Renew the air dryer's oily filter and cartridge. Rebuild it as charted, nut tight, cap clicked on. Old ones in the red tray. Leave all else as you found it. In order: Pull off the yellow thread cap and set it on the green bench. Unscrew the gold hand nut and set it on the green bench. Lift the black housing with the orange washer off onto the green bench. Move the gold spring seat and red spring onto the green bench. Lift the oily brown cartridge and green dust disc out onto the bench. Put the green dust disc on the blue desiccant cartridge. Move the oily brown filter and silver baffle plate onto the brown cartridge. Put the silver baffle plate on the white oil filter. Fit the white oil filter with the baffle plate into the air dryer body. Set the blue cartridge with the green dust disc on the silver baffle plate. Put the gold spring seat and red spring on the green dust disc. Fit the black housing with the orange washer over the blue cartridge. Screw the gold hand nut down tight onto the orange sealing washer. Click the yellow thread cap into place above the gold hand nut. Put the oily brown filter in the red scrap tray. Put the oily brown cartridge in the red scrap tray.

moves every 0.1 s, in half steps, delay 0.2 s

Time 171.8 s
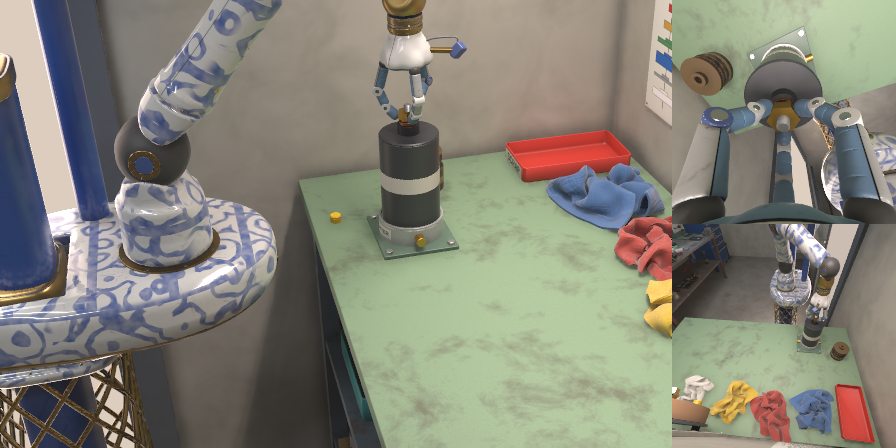C529 R523667645500600500432500426027t500478646i518510645m481511646e476581582

R500498500500602500500i488494494m514491493
R500498500500606500500t500511495i486493493m515490492
R500498500500606500500t500513494i484492491m517488490
R500498500500606500500i483491491m518488490
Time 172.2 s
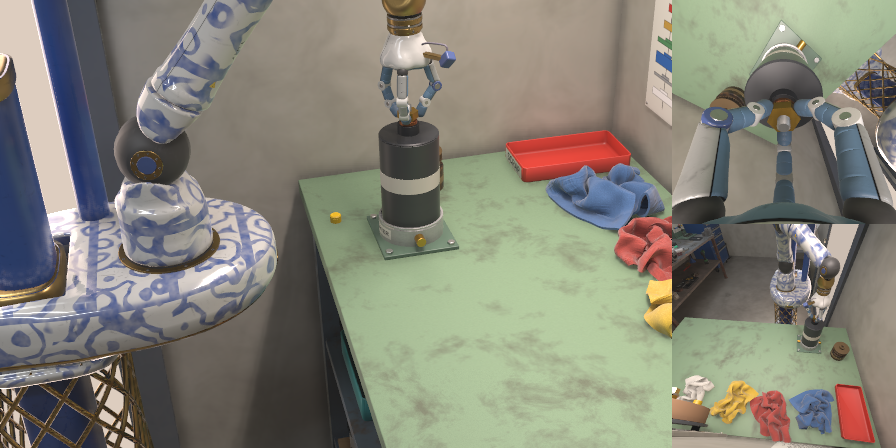C529 R522667645500600500405500470027t500478646i518510646m481511646e473579585

R501498498500606500500
R501496498500604500500t500513494
R501496498501604498500
R500498500501606498500
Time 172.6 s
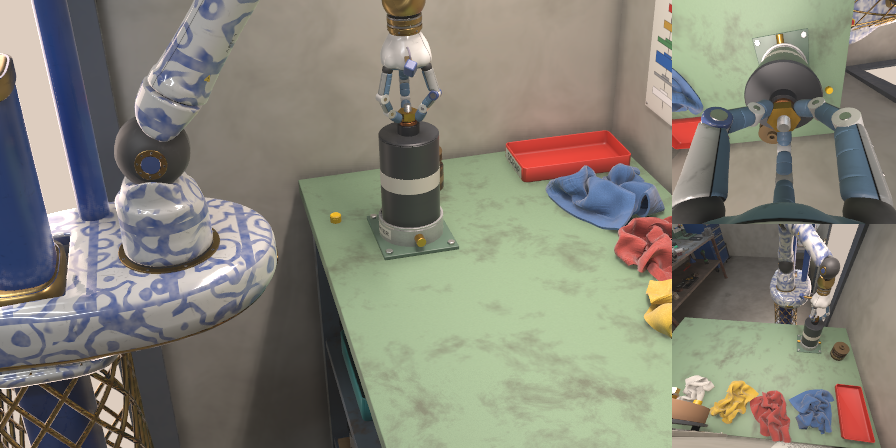C529 R522668645500600500417500556027t500479645i518511645m481511646e470577590

R500496500502606501500
R501496498502604501500
R501496498500604500500
R500496500500606500500
